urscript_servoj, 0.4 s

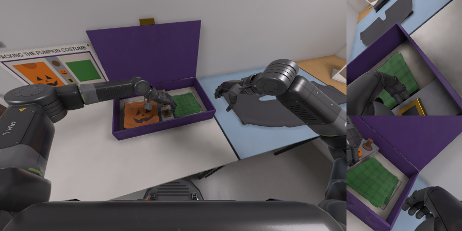R joints 54 59 -42 125 61 -82 34, 437 -224 990, 0 0 -100, 94 34 -1, 68, tips 15 6 124, 21 88 125, 4 88 126, -13 89 122, -28 91 109. L joints 83 32 -99 89 97 -41 -25, 491 37 855, 0 0 -100, -26 96 0, 48, tips 15 -15 125, 24 -78 125, 7 -78 125, -10 -40 66, -21 -39 60. Torso joints 294. Base. Head 0 52. Camera 86 -1 1375, 58 0 -81, 0 -100 0
servoj([0.9482, 1.0267, -0.7291, 2.1866, 1.0639, -1.4322, 0.5994]) # right
rq_move(75) # right
set_thumb([0.015, 0.006, 0.124]) # right
set_index([0.021, 0.088, 0.125]) # right
set_middle([0.004, 0.088, 0.126]) # right
set_ring([-0.013, 0.089, 0.122]) # right
set_little([-0.028, 0.091, 0.109]) # right
servoj([1.4474, 0.5649, -1.7201, 1.5527, 1.6957, -0.7217, -0.4335]) # left
rq_move(127) # left
set_thumb([0.015, -0.015, 0.125]) # left
set_index([0.024, -0.078, 0.125]) # left
set_middle([0.007, -0.078, 0.125]) # left
set_ring([-0.010, -0.040, 0.066]) # left
set_little([-0.021, -0.039, 0.060]) # left
set_torso([0.294])
set_base([0.000, 0.000, 0.0000])
set_head([-0.0013, 0.9059])

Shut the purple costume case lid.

rq_move(76) # right
set_thumb([0.015, 0.006, 0.125]) # right
set_ring([-0.013, 0.088, 0.122]) # right
servoj([1.5093, 0.6157, -1.6702, 1.6284, 1.7136, -0.7666, -0.3775]) # left
rq_move(117) # left
set_thumb([0.015, -0.014, 0.125]) # left
set_index([0.024, -0.080, 0.125]) # left
set_middle([0.007, -0.080, 0.125]) # left
set_little([-0.021, -0.039, 0.059]) # left
set_base([0.000, 0.000, -0.0005])
set_head([0.0006, 0.9061])
